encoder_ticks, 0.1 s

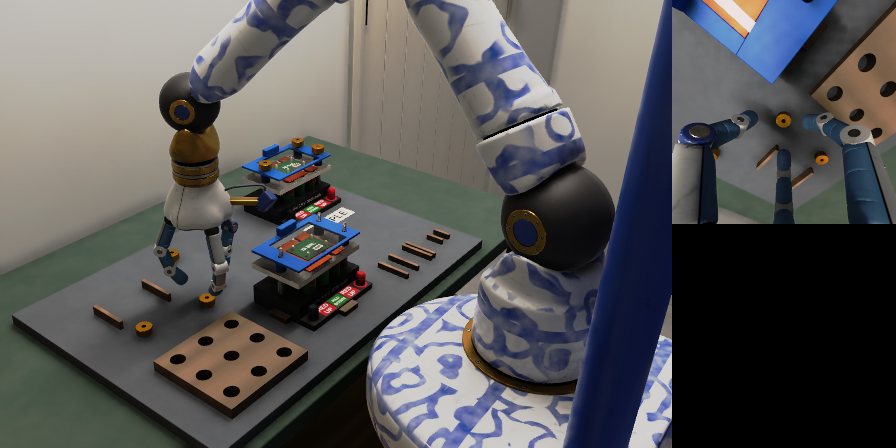R joints 12 36 31 106 -26 45 -68, 503 92 71, 0 0 -100, -17 99 0, 55, tips 0 -42 147, 28 16 147, -28 16 147. Torso joints 516. Base. Camera -161 666 630, 53 -70 -48, -79 -61 2
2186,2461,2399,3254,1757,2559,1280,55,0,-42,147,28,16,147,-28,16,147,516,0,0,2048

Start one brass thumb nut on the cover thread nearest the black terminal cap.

2182,2470,2394,3254,1752,2551,1283,39,0,-30,147,23,13,147,-23,13,147,516,0,0,2048
